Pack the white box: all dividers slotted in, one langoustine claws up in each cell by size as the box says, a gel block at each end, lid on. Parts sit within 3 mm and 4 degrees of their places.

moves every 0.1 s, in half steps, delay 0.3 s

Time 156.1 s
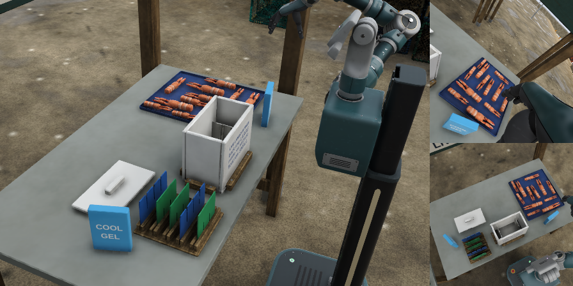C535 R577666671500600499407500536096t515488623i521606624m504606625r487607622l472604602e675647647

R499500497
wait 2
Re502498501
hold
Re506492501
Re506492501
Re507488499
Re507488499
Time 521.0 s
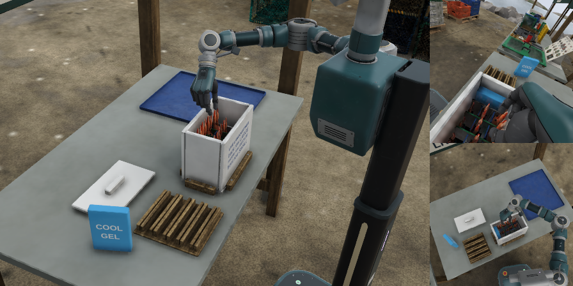C535 R510703588525596488460499409016t515525625i515568625m506544574r491541566l478539559e585650630

Rt500497500i500506501m500500504r500499501
Rt499485502i500515502m499501520r499498513l501498506
Rt500472501i502528501m497522542r498507537l501500526
Rt500469498i505529498m496555544r497544552l497525546
Rt500478496i506521496m499553527r498561540l493555538
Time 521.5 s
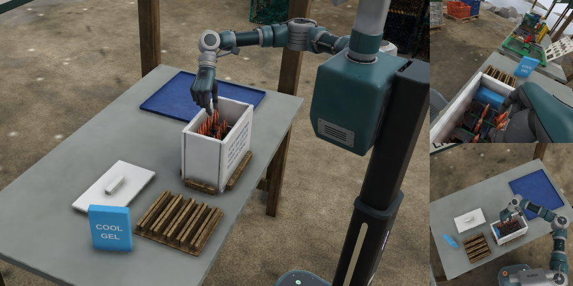C535 R510703588525596488460499409024t515520626i515575627m506543581r490539570l479538561e585650630

Rt500489497m501534507r499550515l493558515
Rm501517500l497535498
Rr500513498l500515495
hold
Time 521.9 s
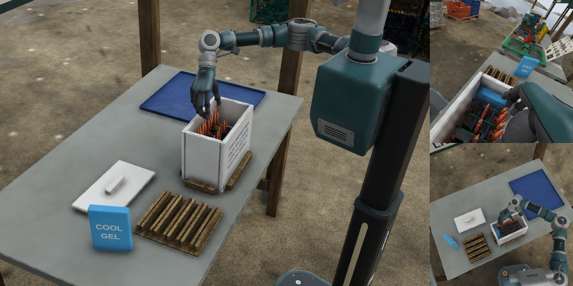C535 R510703588525596488460499409096t515489623i521602626m504599625r487597623l472593607e585650630

Rl500505497
Rl499504498 B498504503
B492513509
B485525516
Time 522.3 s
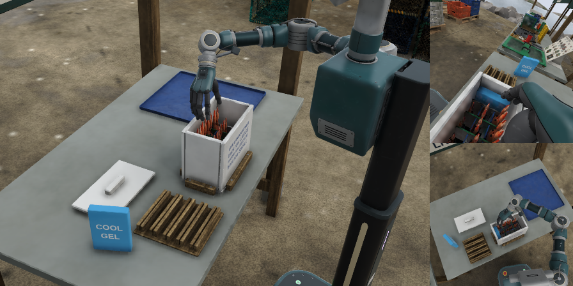C535 R510703588525596488460499409096t515488623i521602625m504606625r487607622l473603603e585650630

B477536523
B471545529
B467552534
B464556537
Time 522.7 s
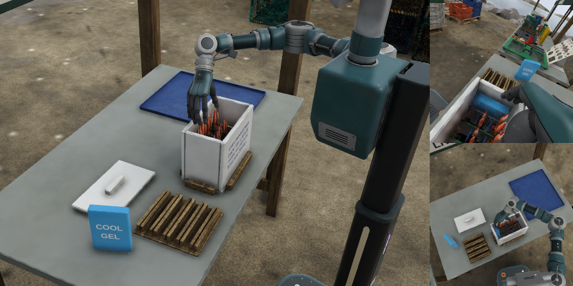C535 R506703575525596489463499407096t515488623i521602625m504606625r487607622l472605602e579650619

B463558539
B462557539
B464555537
B467550533
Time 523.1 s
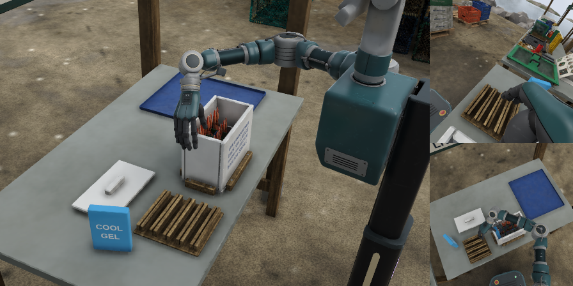C535 R497703538526596492473500404096t515488623i521602625m504606625r487607622l472605602e566650589

B473543528
B479534523
B485524516
B492513509
